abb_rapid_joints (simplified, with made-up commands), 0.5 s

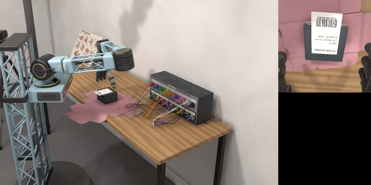R joints 18 80 90 133 -86 83 -10, 401 333 151, 4 2 -100, -57 82 -1, 152, tips 0 -92 176, 30 90 178, 0 90 179, -30 91 178. Torso joints 552. Base. Camera 611 -1929 1112, 1 91 -42, 100 -1 0
MoveAbsJ [17.6,80.3,89.9,132.9,-85.8,83.2,-9.9], v10, fine, tool0;
g_MoveTo 152.3;
Set_thumb [0.0,-92.3,176.2];
Set_index [30.3,90.1,178.3];
Set_middle [0.0,89.7,178.5];
Set_ring [-30.3,90.6,178.1];
Set_torso [551.6];
Set_base [0.0,0.0,0.0];

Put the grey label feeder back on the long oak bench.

MoveAbsJ [17.1,83.1,84.5,133.9,-91.8,81.2,-8.3], v100, fine, tool0;
g_MoveTo 140.0;
Set_thumb [0.0,-83.1,178.1];
Set_index [30.3,83.3,179.0];
Set_middle [0.0,83.3,179.3];
Set_ring [-30.3,83.3,178.8];
Set_base [0.2,0.0,0.0];
